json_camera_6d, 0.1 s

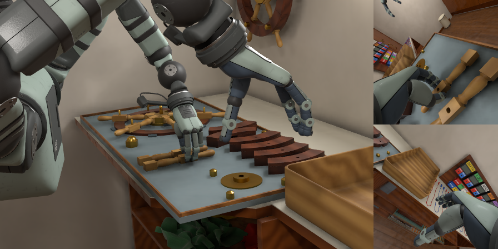R 98 7 686, 7 96 28, 98 -12 18, 81, tips 13 -10 103, 18 89 104, 3 90 105, -11 90 102. L 2 73 1262, 7 96 27, -39 -23 89, 14, tips 13 -27 104, 20 -53 105, 5 -53 105, -8 -34 54. Base. Camera 438, -7 -96 -27
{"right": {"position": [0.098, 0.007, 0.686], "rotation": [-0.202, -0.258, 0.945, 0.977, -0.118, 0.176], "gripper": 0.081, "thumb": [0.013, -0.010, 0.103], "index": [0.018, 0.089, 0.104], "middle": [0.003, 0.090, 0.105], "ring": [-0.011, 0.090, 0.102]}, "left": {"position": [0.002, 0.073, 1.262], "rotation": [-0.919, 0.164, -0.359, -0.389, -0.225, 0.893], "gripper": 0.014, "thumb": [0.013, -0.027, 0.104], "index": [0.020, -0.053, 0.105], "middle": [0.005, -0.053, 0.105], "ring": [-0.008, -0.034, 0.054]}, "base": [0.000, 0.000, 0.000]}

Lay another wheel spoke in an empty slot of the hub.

{"right": {"position": [0.098, 0.007, 0.686], "rotation": [-0.202, -0.258, 0.945, 0.977, -0.118, 0.176], "gripper": 0.081, "thumb": [0.013, -0.010, 0.103], "index": [0.018, 0.089, 0.104], "middle": [0.003, 0.090, 0.105], "ring": [-0.011, 0.090, 0.102]}, "left": {"position": [0.001, 0.069, 1.260], "rotation": [-0.919, 0.164, -0.359, -0.389, -0.225, 0.893], "gripper": 0.000, "thumb": [0.014, -0.041, 0.098], "index": [0.019, -0.045, 0.103], "middle": [0.005, -0.045, 0.102], "ring": [-0.008, -0.034, 0.052]}, "base": [0.000, 0.000, 0.000]}
